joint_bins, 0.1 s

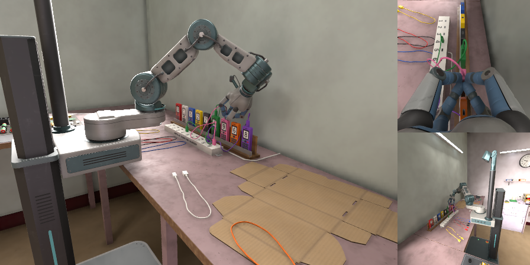R joints 9 33 40 92 -71 56 64, 577 -58 145, 3 67 -74, 70 -54 -46, 4, tips 0 -15 155, 14 0 155, 0 8 152, -10 0 152. Torso joints 579. Base. Camera -167 -921 416, 54 79 -30, 83 -56 1

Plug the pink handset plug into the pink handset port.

128 128 128 128 128 128 128 0 128 131 126 124 128 124 128 125 124 131 128 124 128 128 128 128
